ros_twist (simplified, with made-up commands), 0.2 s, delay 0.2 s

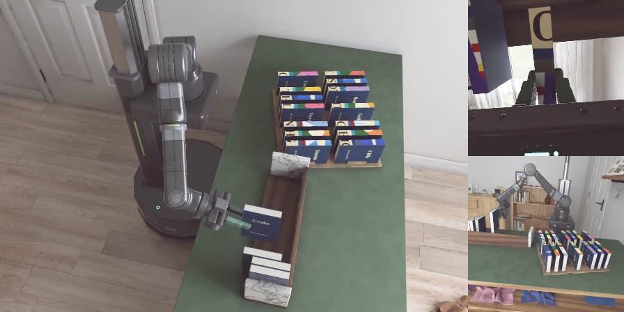R 429 -549 159, 95 1 -30, -1 100 0, 24. Base. Camera 531 -1148 1281, -14 59 -80, 97 23 0

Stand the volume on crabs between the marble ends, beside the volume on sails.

twist: {linear: {x: -0.024, y: -0.109, z: -0.078}, angular: {x: 0.03, y: -0.05, z: -0.01}}
gripper: {position: 0.000}
cmd_vel: {linear: {x: 0.000, y: 0.000}, angular: {z: 0.00}}
